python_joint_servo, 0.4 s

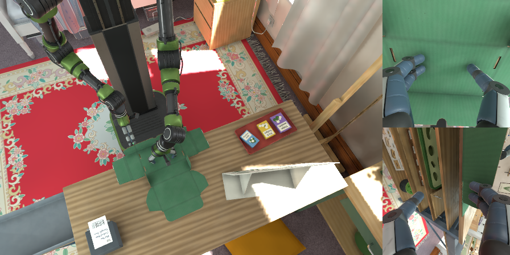R joints -29 -24 99 -8 -62 31, 401 -121 859, 82 1 -57, 57 1 82, 85, tips 0 -52 146, 12 50 147, -12 51 146. L joints -18 21 61 40 -72 99, 556 -7 879, 1 0 -100, 0 -100 0, 80, tips 0 49 146, 12 -48 147, -12 -48 147. Torso joints 775. Base. Camera 1016 -72 2198, -38 18 -91, 39 92 1
right.servo_j([-0.504, -0.416, 1.726, -0.140, -1.083, 0.541])
right.gripper.move(0.085)
right.move_thumb(0.000, -0.052, 0.146)
right.move_index(0.012, 0.050, 0.147)
right.move_middle(-0.012, 0.051, 0.146)
left.servo_j([-0.321, 0.360, 1.065, 0.692, -1.250, 1.720])
left.gripper.move(0.080)
left.move_thumb(0.000, 0.049, 0.146)
left.move_index(0.012, -0.048, 0.147)
left.move_middle(-0.012, -0.048, 0.147)
torso.move(0.775)
base.move(0.000, 0.000, 0.000)

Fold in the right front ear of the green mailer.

right.servo_j([-0.309, -0.399, 1.731, -0.072, -1.104, 0.260])
left.servo_j([-0.320, 0.362, 1.032, 0.697, -1.230, 1.702])
left.gripper.move(0.084)
left.move_thumb(0.000, 0.052, 0.146)
left.move_index(0.012, -0.049, 0.147)
left.move_middle(-0.012, -0.049, 0.148)
